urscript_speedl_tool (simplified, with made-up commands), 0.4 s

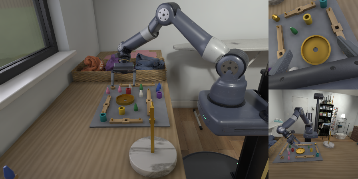R -84 418 931, -6 71 -71, -100 1 9, 110. Camera 524, -2 44 90, 100 5 0

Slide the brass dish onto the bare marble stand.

speedl(in_tool([-0.060, -0.023, 0.094, -0.32, 0.00, 0.32]), a=5)
rq_move(0)
